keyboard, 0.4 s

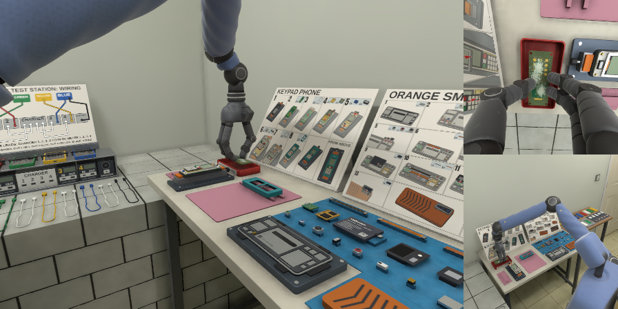R 12 248 979, -1 100 0, -87 -1 -49, 19, tips 0 -21 177, 15 21 178, -15 21 179. Base. Camera 303, -1 25 97, 100 3 0

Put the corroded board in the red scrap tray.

> d3 f15 x15
